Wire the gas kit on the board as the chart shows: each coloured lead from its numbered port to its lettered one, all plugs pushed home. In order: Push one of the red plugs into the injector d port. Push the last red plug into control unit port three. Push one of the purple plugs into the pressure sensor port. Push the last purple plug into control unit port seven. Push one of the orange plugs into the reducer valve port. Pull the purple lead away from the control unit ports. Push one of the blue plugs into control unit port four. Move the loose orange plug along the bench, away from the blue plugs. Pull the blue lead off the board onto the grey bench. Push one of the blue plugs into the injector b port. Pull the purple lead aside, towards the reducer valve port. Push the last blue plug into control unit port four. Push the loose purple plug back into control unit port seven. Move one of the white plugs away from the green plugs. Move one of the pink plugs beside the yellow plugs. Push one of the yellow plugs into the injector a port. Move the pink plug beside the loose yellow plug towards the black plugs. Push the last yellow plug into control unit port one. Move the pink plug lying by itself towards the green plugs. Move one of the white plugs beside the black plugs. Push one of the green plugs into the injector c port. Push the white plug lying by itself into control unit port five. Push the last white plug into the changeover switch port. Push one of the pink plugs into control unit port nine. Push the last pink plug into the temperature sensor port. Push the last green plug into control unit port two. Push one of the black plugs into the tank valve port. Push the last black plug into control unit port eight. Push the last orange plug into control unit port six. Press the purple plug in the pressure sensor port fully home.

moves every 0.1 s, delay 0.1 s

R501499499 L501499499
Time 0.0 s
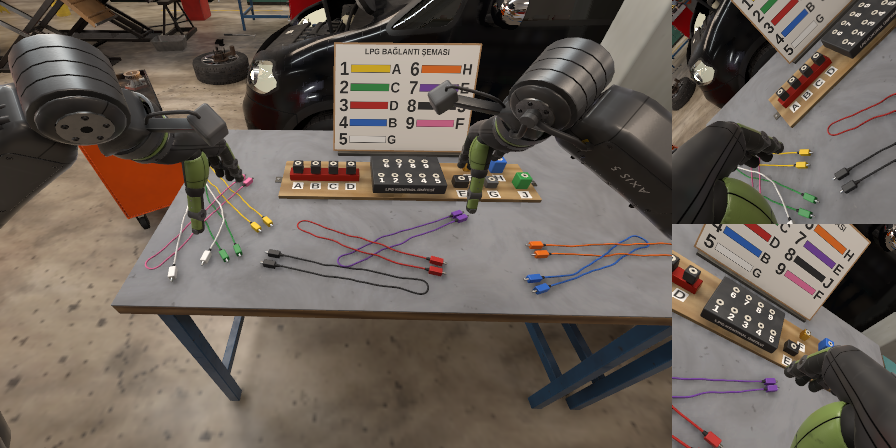C545 R554577352500600500520500598096t515488623i521606624m504606625r487607622l472604602e605559284 L456573337500600500479500402096t515512623i521394624m504394625r487393622l472396602e386562296 E512545

Lm500502500
Li498500500m500519499r500511501l500502501
Li496500500m500544485r500542494l502524507
Li495500500m502556462r502564467l506554496
Lm502542456r503552448l507562468
Li498500500m502519468r502525456l504539454
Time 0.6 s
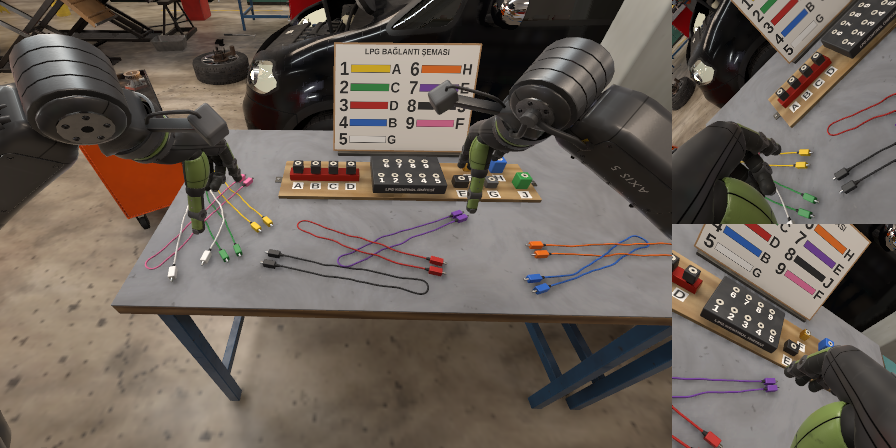C545 R554577352500600499520500598096t515488623i521606624m504606625r487607622l472604602e605559284 L456573337500600500479500402076t515512623i517395624m505447600r488449604l476436606e386562296 E512545

Ll502512462
Lm500501494r500500495
Lm500500495r500499495l501499494
R500499498 Lr500500498l500500498
R500500498500500501500 Lr500500498
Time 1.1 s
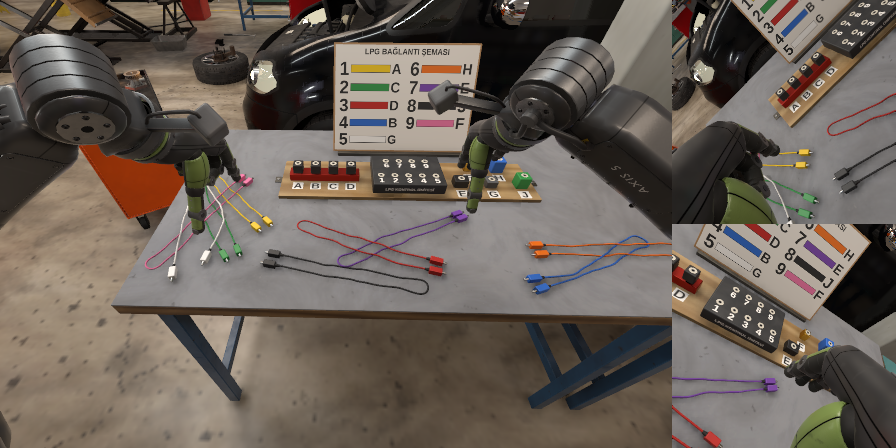C545 R554577352500600500520500598096t515488623i521606624m504606625r487607622l472604602e605559284 L456573337500600500479500402072t515512623i516395624m506457575r490460568l479461560e386562296 E512545

R499502497499499502500 Lr500500498
R498503495497499503500 Lr500500498
R496505493496499505500e502501498
R495506492496499506500e505499496
R494508491495498508500e506501495 Lr500499500
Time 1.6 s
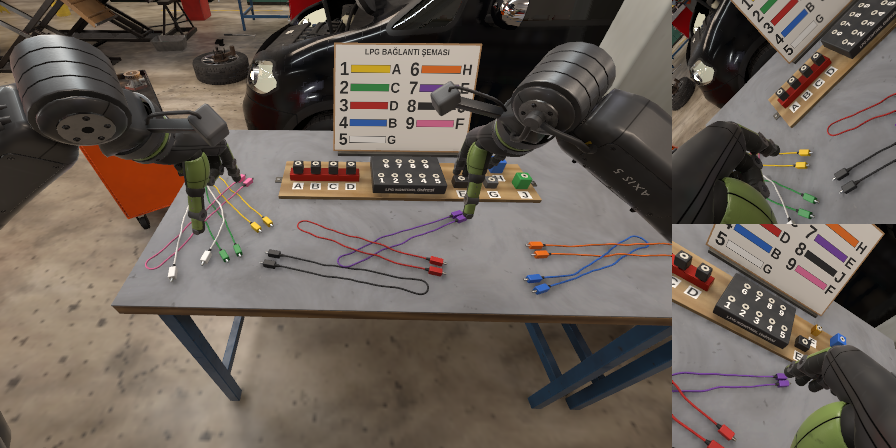C545 R552579350494600495519506598096t515488623i521606624m504606625r487607622l472604602e605560284 L456573337500600500479500402072t515512623i516395624m506457574r490460566l478461560e386563296 E512545

R492508489494498509500e504503496
R491508487493498510500e506503494
R490508485492498512500e506502494
R489509483490499514500e507503493
R488506481489499515500e507503493
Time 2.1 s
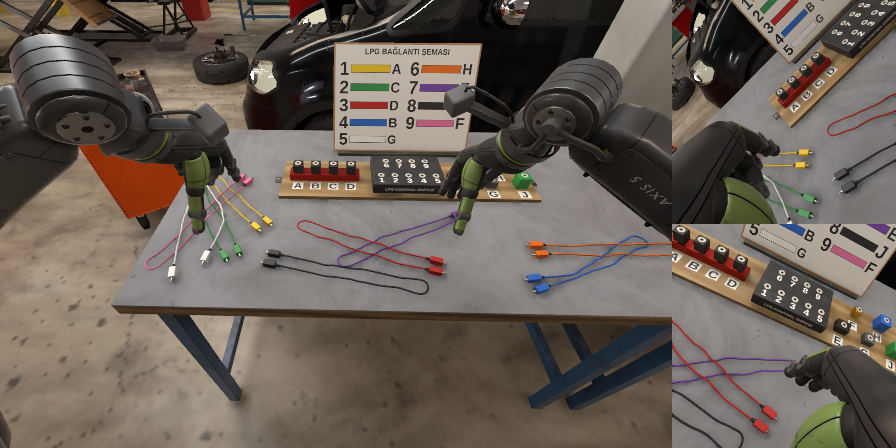C545 R546584343476595481512522597096t515488623i521606624m504606625r487607622l472604602e608560281 L456573337500600500479500402072t515512623i516395624m506457574r490460566l478461560e386562296 E512545

R487504480489499516500e507505492
R486502479488500518500e508504491
R486500478486501520500e509505489
R486497477485501521500e509504489
R486492477485502522500e509502489
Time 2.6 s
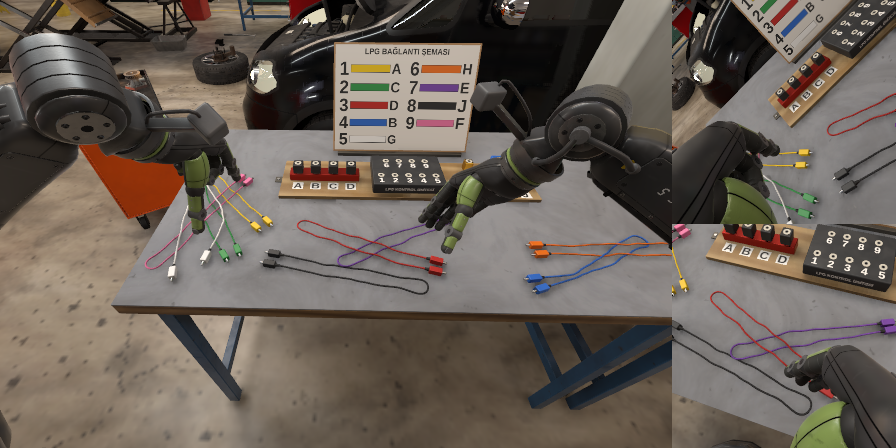C545 R538585331447575461501547588096t515488623i521606624m504606625r487607622l472604602e613563276 L456573337500600500479500402072t515512623i516395624m506457574r490460566l478461560e386563296 E512545

R487488477483504522500e509504488 L500499498
R488483479482505523500e509505487
R490478481481506525500e510505485
R493475484480507526500e510503485
R496471488478508526500e509502486
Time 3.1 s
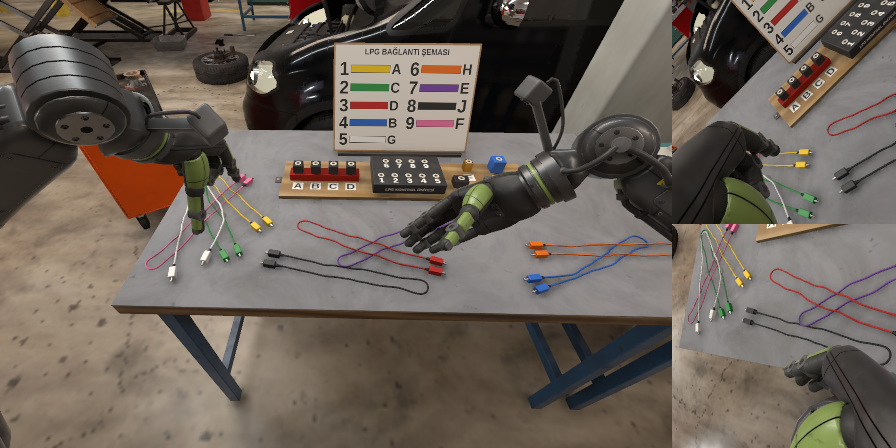C545 R530575320419529449482570569096t515488623i521606624m504606625r487607622l472604602e618565269 L456573337500600500479500402072t515512623i516395624m506457574r490460566l478461560e386562296 E512545

R500468493477509527500e509502485
R505466498476511527500e510503482
R511465503475512527500e510503481
R517464508474512527500e509502482
R522466512473512527500e508503482
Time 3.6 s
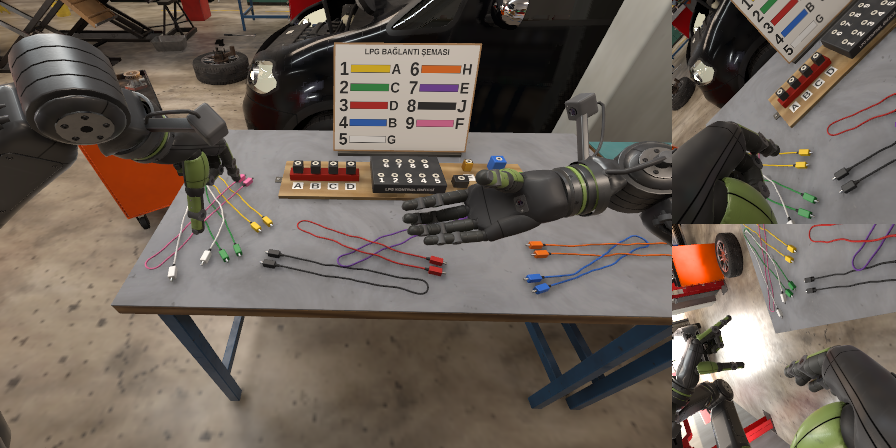C545 R532555320411466469455579542096t515488623i521606624m504606625r487607622l472604602e623565260 L456573337500600500479500402072t515512623i516395624m506457574r490460566l478461560e386562296 E512545

R528469517473513528500e508502481
R534474522472514528500e508500481
R539480525471513527500e507500482
R544486526470513528500e507500480
R548492527469514528500e506499481
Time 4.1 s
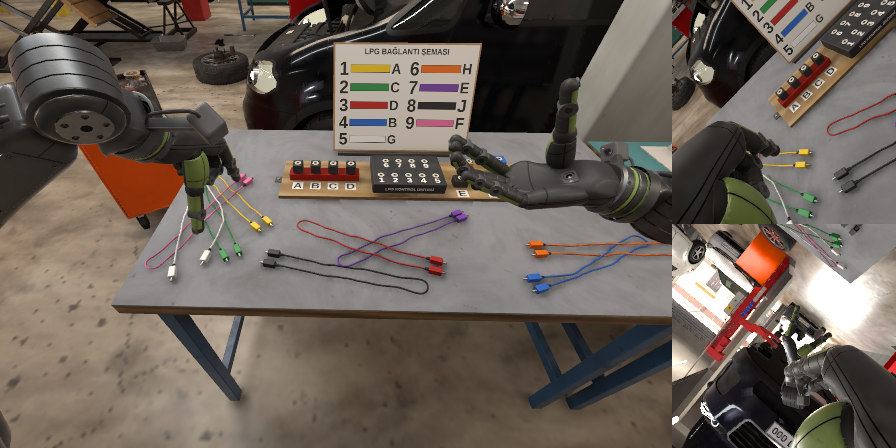C545 R550539334440423520425563517096t515488623i521606624m504606625r487607622l472604602e628565250 L456573337500600500479500402072t515512623i516395624m506457574r490460566l478461560e386562296 E512545

R553496532466515529500e506497481
R557496539460515532500e504496487
R556497540457514535500e503496491
R551499534458513537500e502497494
R546503525461511539500
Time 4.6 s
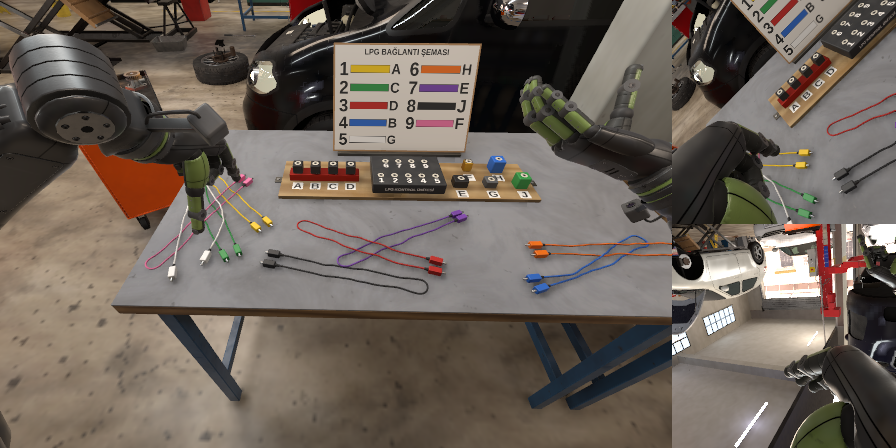C545 R582539356498443582402519511096t515488623i521606624m504606625r487607622l472604602e630564242 L456573337500600500479500402072t515512623i516395624m506457574r490460566l478461560e386562296 E512545

R541506516464510540500
R536509509466509540500
R531511502468509541500e501497497
R525514497470510541500e501499496
R520518492472511539500e501498496
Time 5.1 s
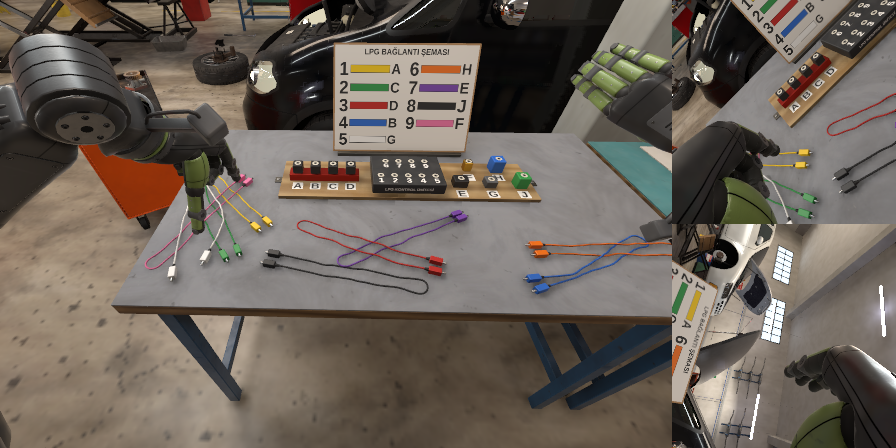C545 R604547363531519593415460536096t515488623i521606624m504606625r487607622l472604602e631561239 L456573337500600500479500402072t515512623i516395624m506457574r490460566l478461560e386562296 E512545

R517522487473511534500e502495493
R515528482474512531500e502494492
R514529479476514527500e502494491
R513528478477516525500e502494491
R512526477478516523500
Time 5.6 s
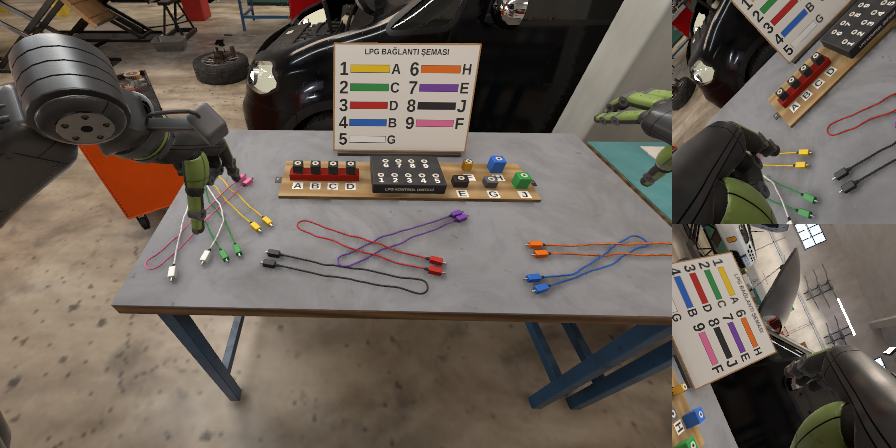C545 R612564353521575563459448575096t515488623i521606624m504606625r487607622l472604602e632558235 L456573337500600500479500402072t515512623i516395624m506457574r490460566l478461560e386562296 E512545

R511523476480516521500
R510520475482516519500
R508517476484516517500
R506514477486516515500
R506512478487515513500
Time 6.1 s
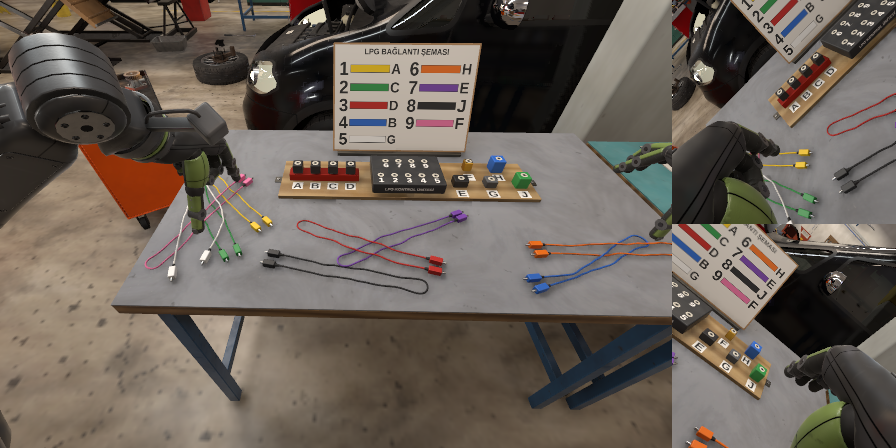C545 R617577340502596529502471596096t515488623i521606624m504606625r487607622l472604602e633556231 L456573337500600500479500402072t515512623i516395624m506457574r490460566l478461560e386562296 E512545

R505510480488514511500e501495495
R504508482490512510500e500496496
R503506484492511508500e501496496
R503506486493509506500
R502504489494507505500
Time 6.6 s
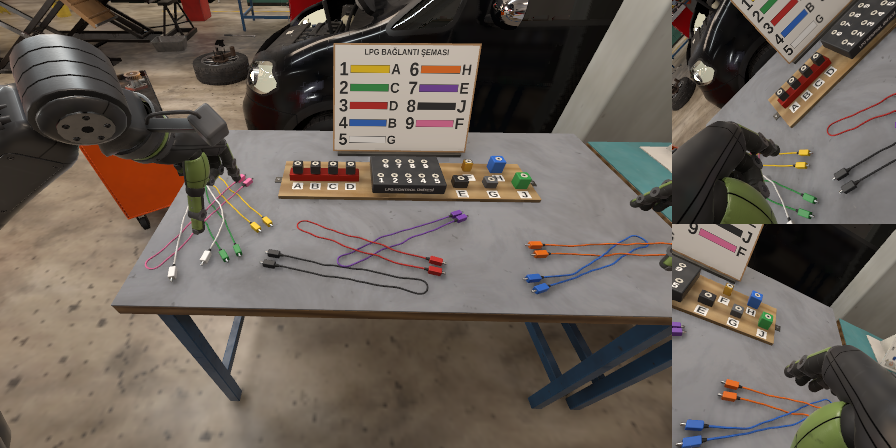C545 R619583329489599511529492595096t515488623i521606624m504606625r487607622l472604602e633554227 L456573337500600500479500402072t515512623i516395624m506457574r490460566l478461560e386562296 E512545

R501502492495506504500
R500501494497504502500
R499500496499502501500
hold
hold
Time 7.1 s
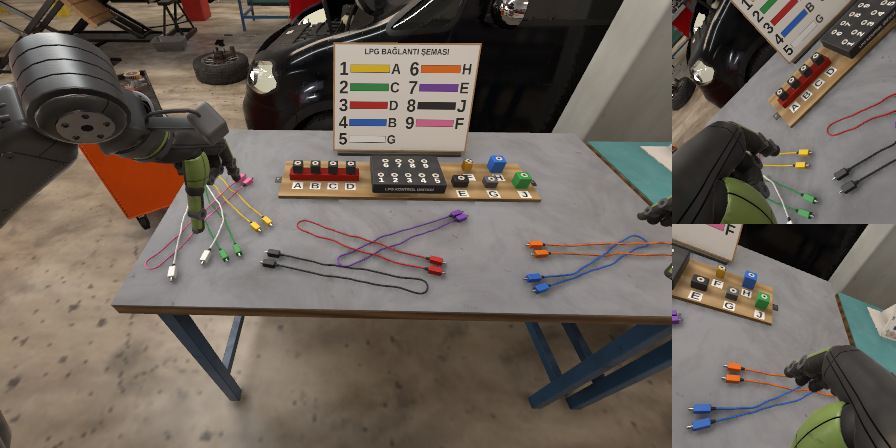C545 R620584326484598507537500593096t515488623i521606624m504606625r487607622l472604602e633554226 L456573337500600500479500402072t515512623i516395624m506457574r490460566l478461560e386562296 E512545

hold
R500498500
L501500500t500492502i499507502
L507503501500500498500t500488501i500511501
R499499499 L515507504499501495500t500488501i500511501
L527514507498501493500t500489500i500511500
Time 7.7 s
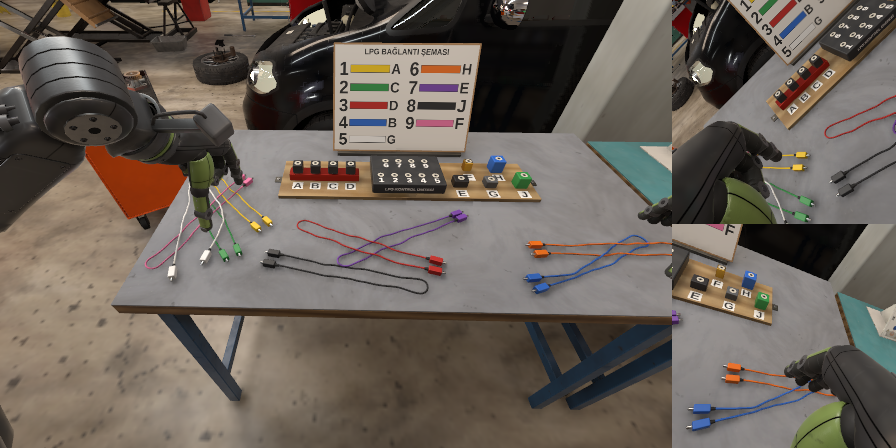C545 R620584326484598507537500593096t515488623i521606624m504606625r487607622l472604602e633554227 L458574338503600500479500402058t515503625i515404626m506457574r490460566l478461560e387563297 E512545

L537519509498501492500t500489500i500512500
L543521511499502491500t500488500i500512500
L544522511499502491500t500488500i500511500
L544522511499501491500t500490500i500512500
L544522511498501491500t500491500i500512500
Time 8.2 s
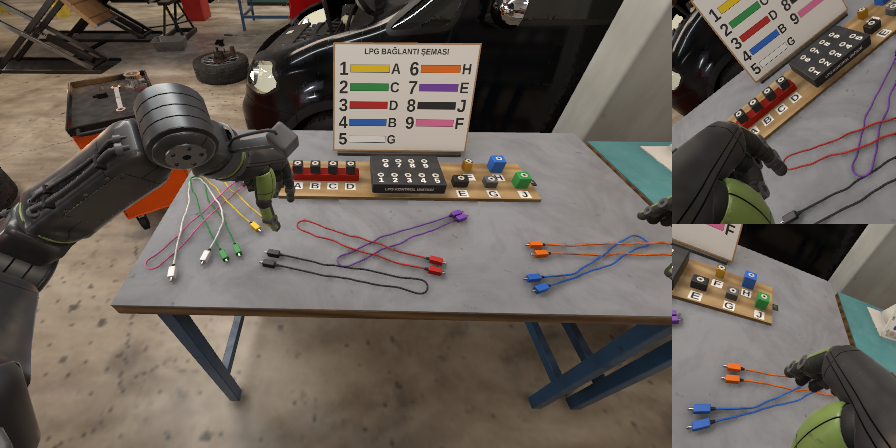C545 R620584326484598507537500593096t515488623i521606624m504606625r487607622l472604602e633554226 L480585344518598495476500403033t515486625i515421625m506457574r490460566l478461560e398572305 E512545

L544522511498501491500t500491500i500512500
L543522511498501490500t500491500i500505500
L544522512499501490500t500498500
L543522512499501491500t501492498i501511497m500500499r500500498l501500499
L544523511498502491500t500498500i500502500m500500501r500500499l501500500
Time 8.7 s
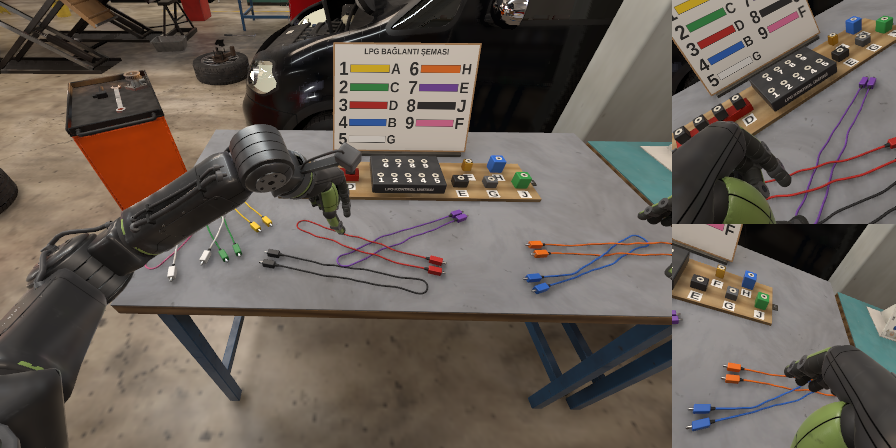C545 R620584326484598507537500593096t515488623i521606624m504606625r487607622l472604602e633554226 L505597350534594490474500404017t515476625i515432626m506457574r490460566l478461560e414584311 E512545

L543522512498501491500t501488497i501511497m500500499r500500498l500500499e529516502
L543523512498501491500t499502501i499496501r500500499e529514501
L543522512499501490500t500496499i500504499m500499500r500500501
L543522512498501490500t499504501i499494501m500500501l500500501
L540522511498501491500i499497501
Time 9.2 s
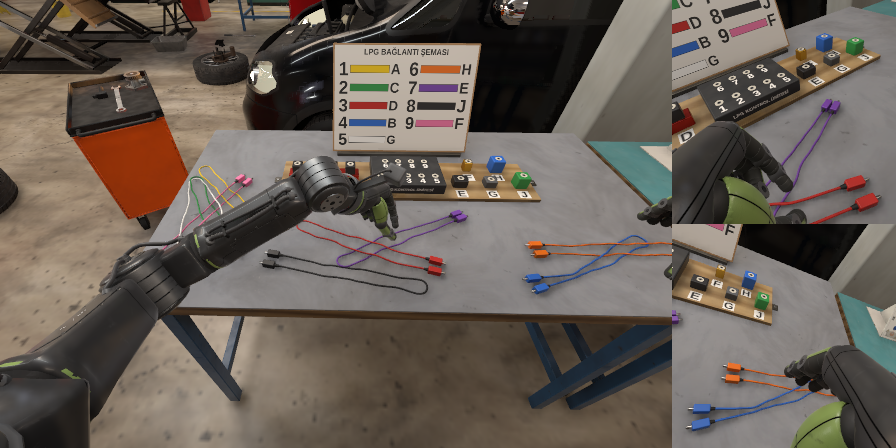C545 R620584326484598507537500593096t515488623i521606624m504606625r487607622l472604602e633554226 L530610357548586485471499404007t516470624i516439624m506456573r490460565l478461559e430593312 E512545

L532522509498501491500i499496501
L522523505498501491500
L511526502499500493500
L504527500500500495500
L501521500500500497500
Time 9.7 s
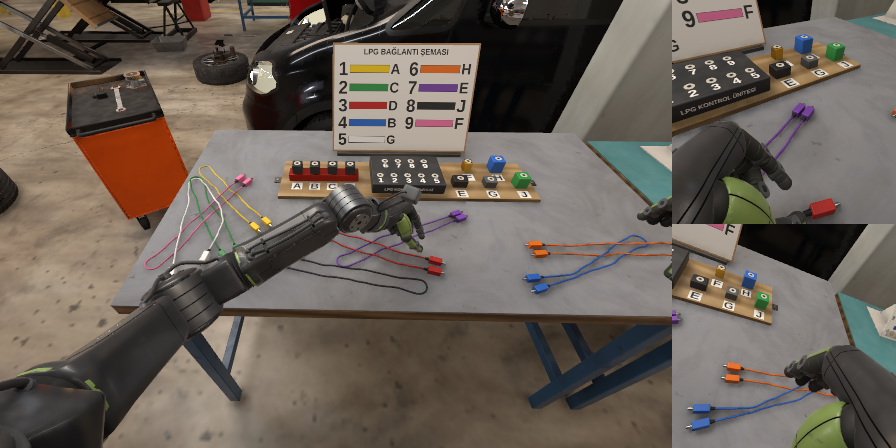C545 R619584326484598507537500593096t515488623i521606624m504606625r487607622l472604602e633554226 L544623360560578480469500405011t515472624i515435625m506457574r490460566l478461560e442600309 E512545

L500512499
L499506499
L499501499
hold
hold
hold
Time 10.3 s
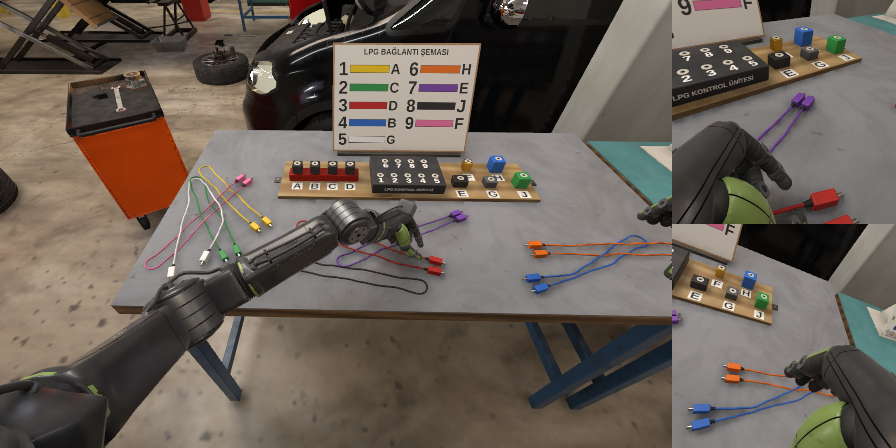C545 R620584326484598507537500593096t515488623i521606624m504606625r487607622l472604602e633554226 L545628360561577480469500405011t515472624i515435625m506457574r490460566l478461560e442603306 E512545

hold
L498497499
hold
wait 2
L511502498500501500500
L521505496500502500500
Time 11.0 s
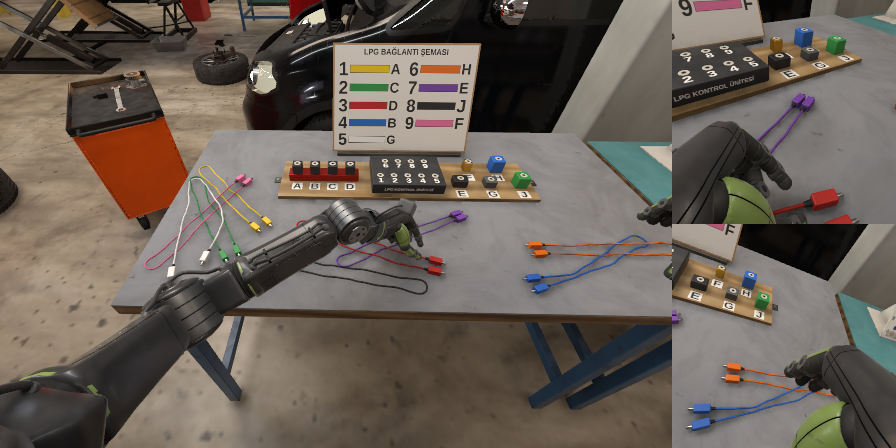C545 R619584326484598507537500593096t515488623i521606624m504606625r487607622l472604602e633554226 L545628360561577480469500405011t515472624i515435625m506457574r490460566l478461560e442603306 E512545

L519507495500502500500
L510508496
L505508497
L504507497
L503504498
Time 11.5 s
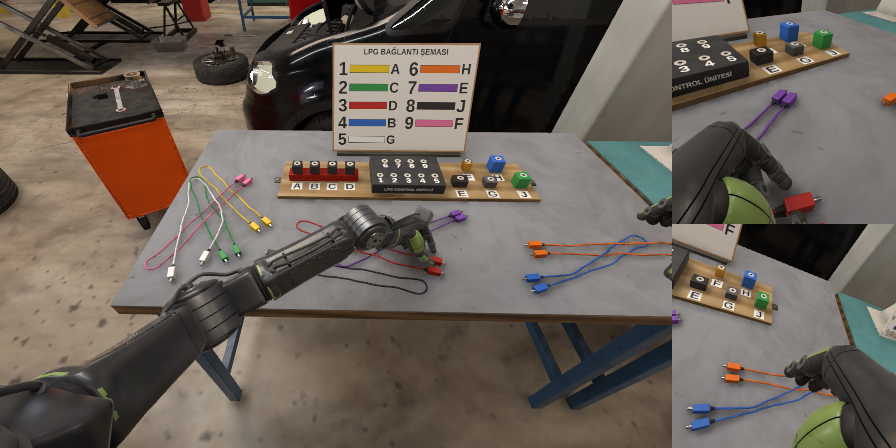C545 R619584326484598507537500593096t515488623i521606624m504606625r487607622l472604602e632554226 L553632358560577479467500406011t515472624i515435625m506457574r490460566l478461560e449604306 E512545

L502503498
L501502499
L499503499
L499503499t500500501
hold
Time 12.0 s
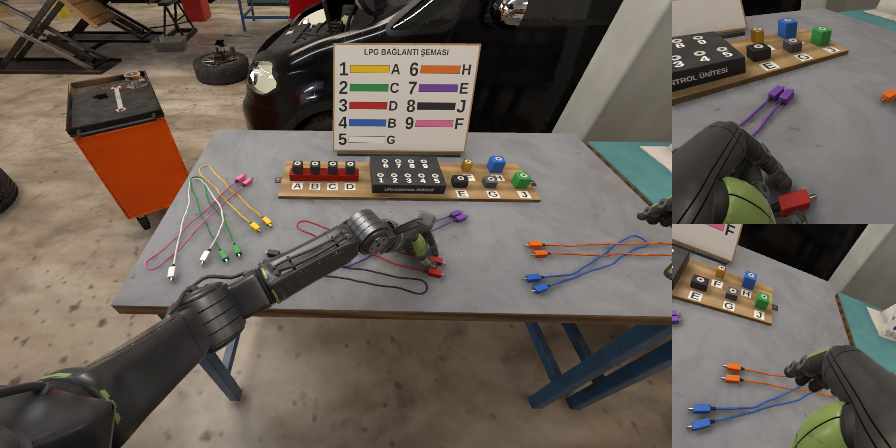C545 R620584326484598507537500593096t515488623i521606624m504606625r487607622l472604602e633554226 L554634358561577479467500406011t515472624i515435625m506457574r490460566l478461560e451604305 E512545

hold
Lt499501500
hold
L500501499t498501500e499498502
L500498499
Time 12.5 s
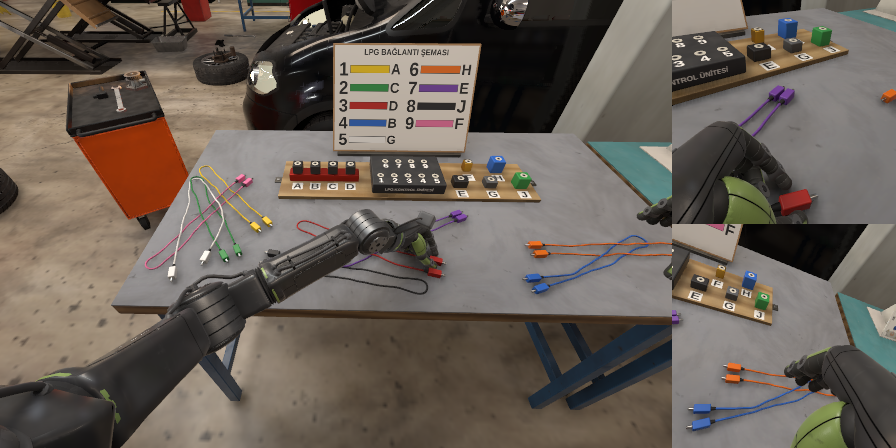C545 R620584326484598507537500593096t515488623i521606624m504606625r487607622l472604602e633554227 L554634358561577479467500406011t516472624i515435625m506457574r490460566l478461560e451604306 E512545

hold
L499500498
hold
hold
Lt499495500i500504500
Lt500495500
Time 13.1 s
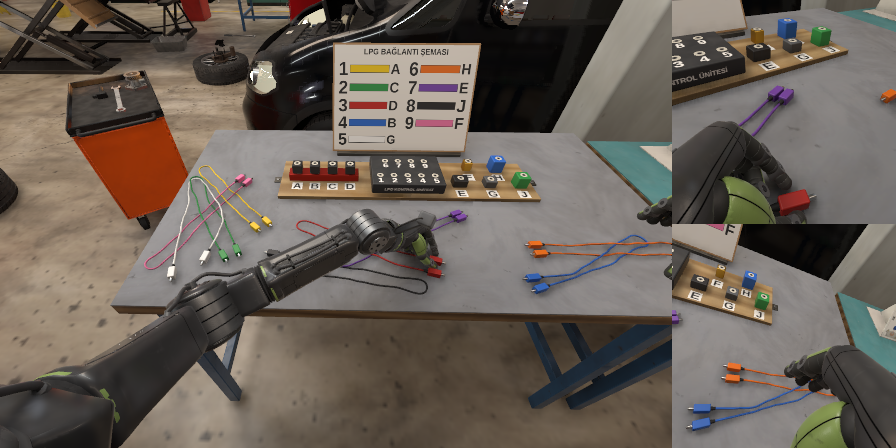C545 R619584326484598507537500593096t515488623i521606624m504606625r487607622l472604602e633554226 L554633358560577479467500406010t515471624i515435625m506457574r490460566l478461560e450603306 E512545

Lt500495500i500504500
Lt500494499i501505500
Lt500494499
Li500505500
Lt500494498i501505498
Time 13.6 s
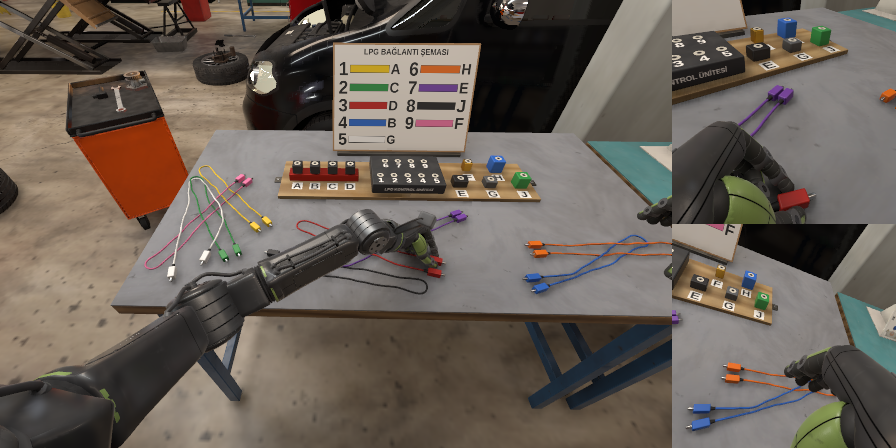C545 R620584326484598507537500593096t515488623i521606624m504606625r487607622l472604602e633554227 L554633358560577478467500406004t516468625i516441626m506457574r490460566l478461560e450603306 E512545

L499500500t501482494i503516494m500500497r500500497l501500498
Lt502472488i505526487
Lt502469486i505528486m500500497r500500497l501499497
Lm500500497r500500497l501499497
Lm500500497r500500497
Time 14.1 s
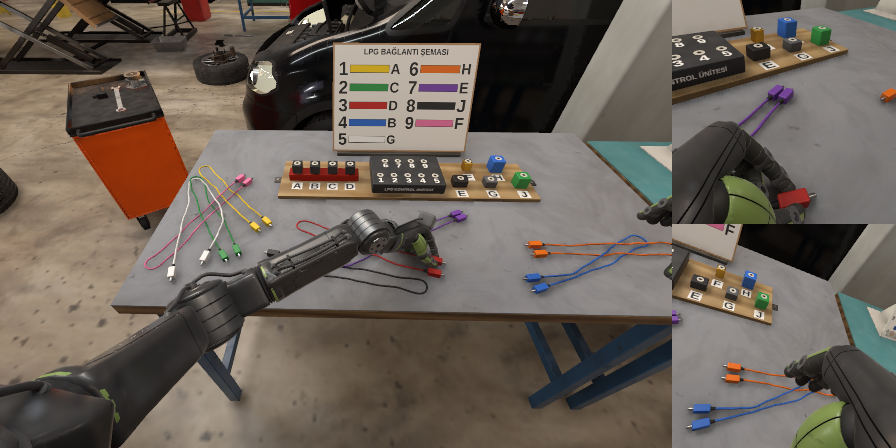C545 R619584326484598507537500593096t515488623i521606624m504606625r487607622l472604602e633554227 L554634358560577479467500406001t516465624i516443625m506456571r490460563l479460557e450604306 E512545

Lm500500497r500500497l500500498
Lm500500497r500500497l500500498
hold
L499498500m500500497r500499497l500499498
L499492500
L499484500t502474489i505526488m500500497r500499498l500499498
L500472499501502501500t502482494i503518493m500500497r500499498l500499498
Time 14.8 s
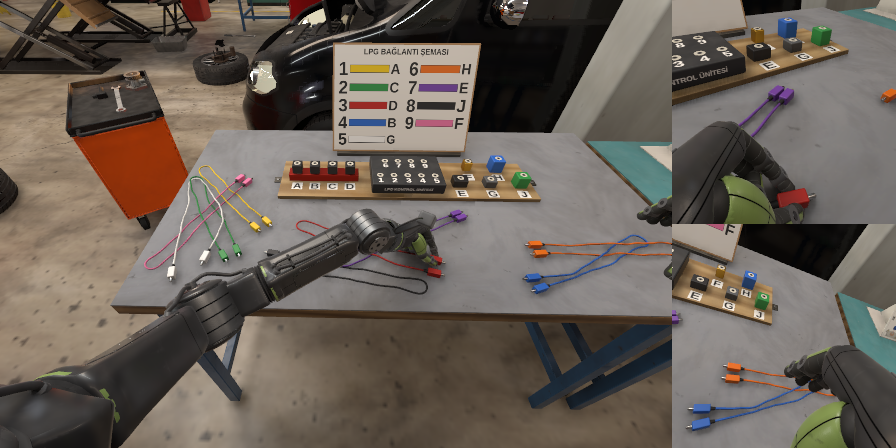C545 R619584326484598507537500593096t515488623i521606624m504606625r487607622l472604602e633554226 L554633358560577479467500406000t515465624i516442625m506456566r490459558l478459553e450603306 E512545

L498464499502503504500t501487496i502513495m500499498
L489463500503505507500t502485495i503515494r499499499
L478468500503506509500r499498499
L465475501504507509500t502481494i503518493
L455482501504508509500t502478492i503521491r500499500
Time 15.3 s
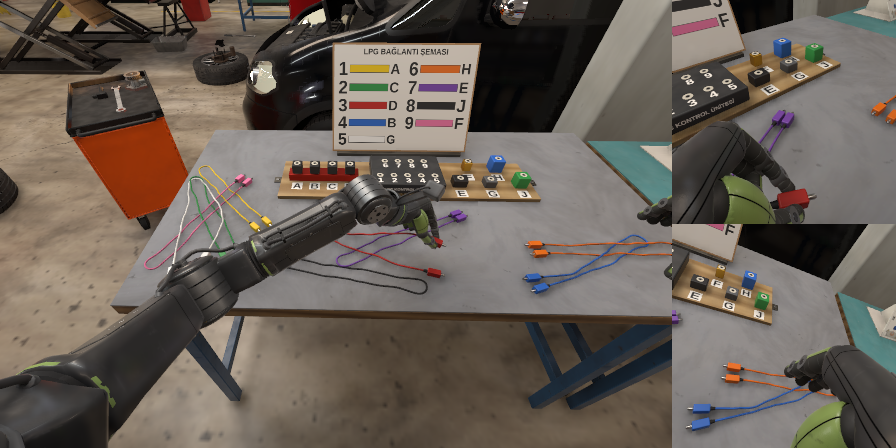C545 R619584326484598507537500593096t515488623i521606624m504606625r487607622l472604602e632554226 L549617358551583478461500408002t515466624i517442625m506455563r490458556l478458551e447595312 E512545

L449486502504508509500t503475490i504523489e463484506
L448487502505507509500t503473488i504526487
L447487501505507509500t504471487i504529485
L447487501505507509500
L448487501505507509500t505471487
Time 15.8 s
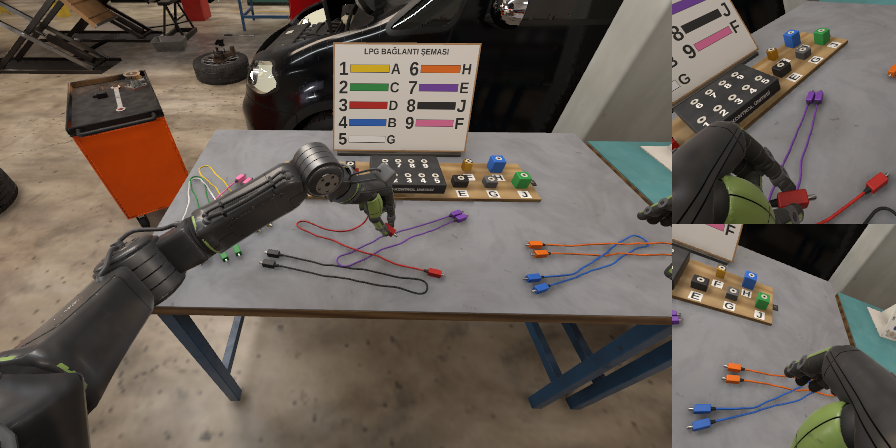C545 R620584326484598507537500593096t515488623i521606624m504606625r487607622l472604602e633554226 L523609359533592481449501414001t515465624i517442625m506455563r490457556l478458551e427588314 E512545

L448487501505508509500
L448487501505508509500
L447487502506507508500
L447488501506507508500t505474489i505526488
L448488500506507508500t505477490i504523489
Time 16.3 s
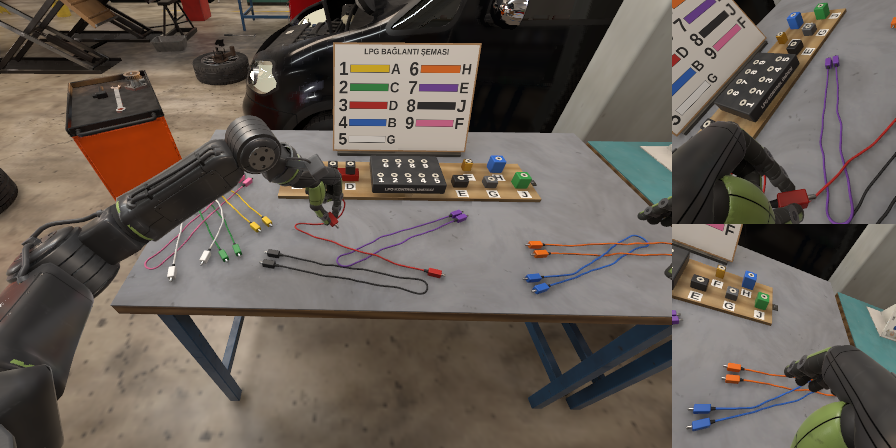C545 R620584326484598507537500593096t515488623i521606624m504606625r487607622l472604602e633554226 L494603360516598488437501422001t515465624i516442625m506455563r490457556l478458551e408580310 E512545

L450488500507507508500t504479492i504520491e470483484
L454489500507507508500t502487495i502513495m500499499e472484483
L465491500505506506500t502487496
L478494500503504504500i496514494
L489497500502502502500t505486496i501514495
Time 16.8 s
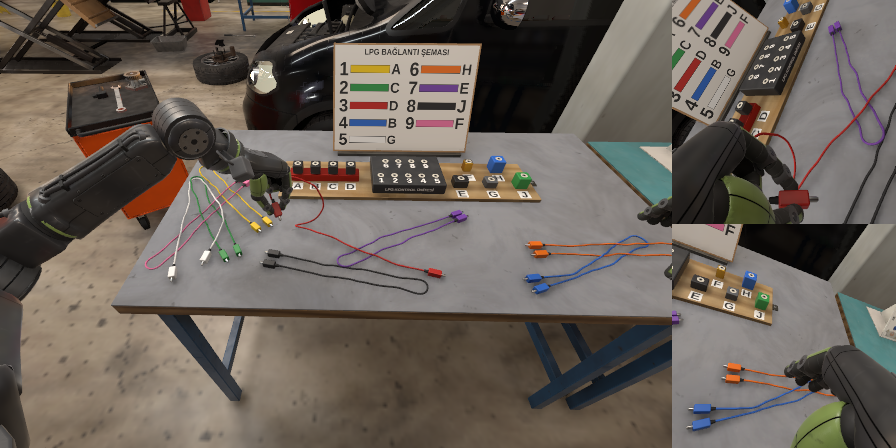C545 R620584326484598507537500593096t515488623i521606624m504606625r487607622l472604602e633554226 L469598361501600499428500431002t515465624i517442625m506454562r490457556l478458551e393572301 E512545

hold
hold
Lt501486495i502513495
hold
hold
